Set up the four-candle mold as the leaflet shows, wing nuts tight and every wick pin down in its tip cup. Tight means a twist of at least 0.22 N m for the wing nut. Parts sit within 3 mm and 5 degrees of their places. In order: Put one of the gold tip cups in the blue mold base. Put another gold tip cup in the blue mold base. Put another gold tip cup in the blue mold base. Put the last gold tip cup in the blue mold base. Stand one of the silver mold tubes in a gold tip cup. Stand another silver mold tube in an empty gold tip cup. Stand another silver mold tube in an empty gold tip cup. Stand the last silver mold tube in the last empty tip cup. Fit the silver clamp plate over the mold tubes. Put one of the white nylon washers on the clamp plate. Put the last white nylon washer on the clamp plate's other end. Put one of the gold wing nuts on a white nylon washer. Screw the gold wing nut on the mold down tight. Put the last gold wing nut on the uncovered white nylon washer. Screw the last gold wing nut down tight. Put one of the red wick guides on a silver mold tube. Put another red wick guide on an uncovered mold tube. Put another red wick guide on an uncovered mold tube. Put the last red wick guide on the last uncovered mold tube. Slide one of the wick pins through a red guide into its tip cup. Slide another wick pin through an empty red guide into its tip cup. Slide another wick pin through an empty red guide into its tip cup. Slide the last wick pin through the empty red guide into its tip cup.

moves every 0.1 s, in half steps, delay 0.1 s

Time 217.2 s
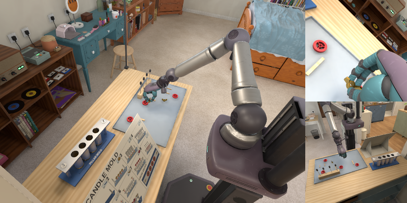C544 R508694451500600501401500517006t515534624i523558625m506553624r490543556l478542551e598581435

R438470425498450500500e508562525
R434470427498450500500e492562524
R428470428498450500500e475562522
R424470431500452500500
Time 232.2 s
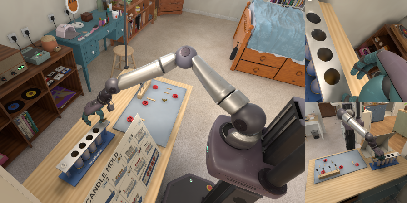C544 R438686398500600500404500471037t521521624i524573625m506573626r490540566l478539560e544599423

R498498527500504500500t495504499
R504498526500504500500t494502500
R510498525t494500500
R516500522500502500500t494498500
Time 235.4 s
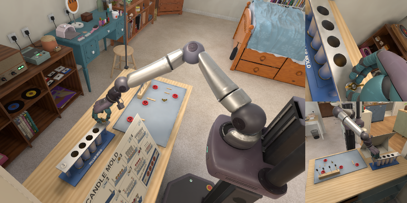C544 R449686401500600500404500471012t516533623i523561625m506560624r490540565l479539559e552595427

R500500498500536500500t499497501i501503501m500503501r500500501l500500501
R502498498500542500500m500502501
R502498498500544500500i500502500
R500498500500544500500
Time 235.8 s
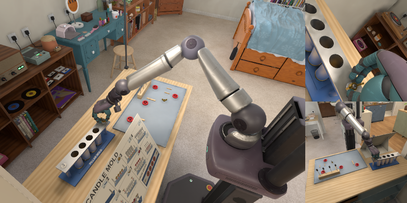C544 R449687401500600500401500489018t515530624i524563625m506564625r490540566l479539560e548586421

R500496500500544500500
R500496502500544500500e446440377
R500496502500544500500t502501500m500499499
R500496502502544502500t503501501m500498499
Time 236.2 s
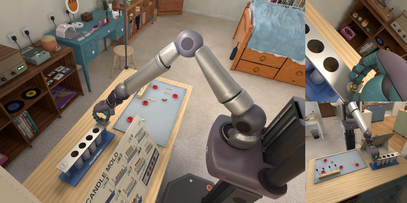C544 R448687401501600500401501514020t513529624i524563625m506565626r490540566l479539560e539573403

R500496502502544502500
R498494502502546502500
R499494504502546500500t503502500m499497499e468498402
R501496504502546500500
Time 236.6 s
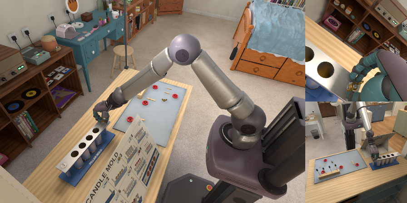C544 R448687401500600500408500539020t514529625i524563625m507565625r490540566l479539560e532568381

R501496504500544500500
R501496504500544502500t503503499m500496499
R501496504500544500500
R502496502502544500500t503504499
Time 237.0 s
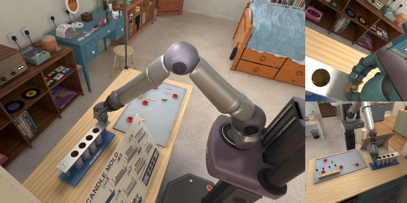C544 R448687401500600500420500561021t514528625i524563625m507564626r490540566l479539560e528569368

R502496502502544500500t504505499
R502498502502544500500m499496499
R502498502500544500500t504506499
R503498504500544500500t504506498
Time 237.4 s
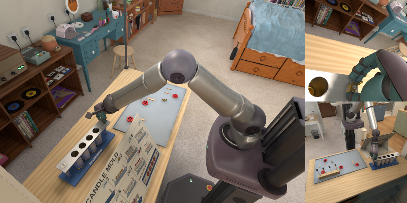C544 R448687402500600500438500578021t514528625i524563625m507564626r490540566l479539560e525571360

R503498504500546500500t505507498
R503498504500546500500m499495498e486522488
R503496504500546500500t506508498
R503496504500544500500
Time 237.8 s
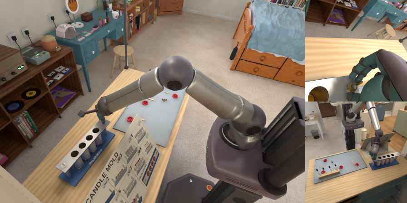C544 R447687402500600500460500592021t513528624i524563625m507565626r490540566l479539560e523574356

R503496504500544500500t506509498
R503496504500546500500t507509498m499494497
R505498503500546500500t508510498
R505496503500544500500
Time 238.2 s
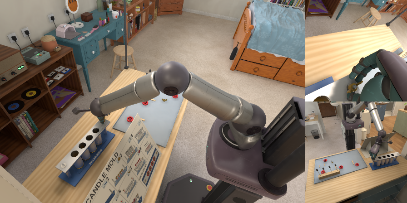C544 R447687402500600500484500599021t512528624i524563625m507565626r490540566l479539560e521578355

R505496503500534498500t510511498
Rm498493497
Rt511512498
Rm498492497
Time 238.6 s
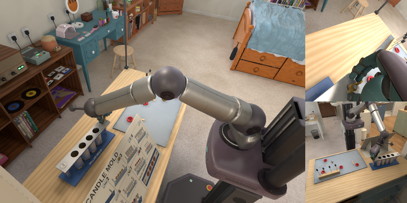C544 R447687402500600500500500600022t512528624i524563625m507565626r490540566l479539560e519582355

Rt512513497
Rt513513497m498491496
hold
Rt513514497
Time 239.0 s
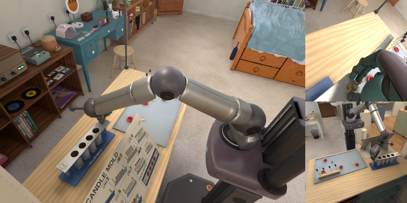C544 R447687402501600500501500600021t512528625i524563625m507565626r490540566l479539560e519582355

Rt513514496m498490496
Rt514515496
hold
Rt514515496m499489496
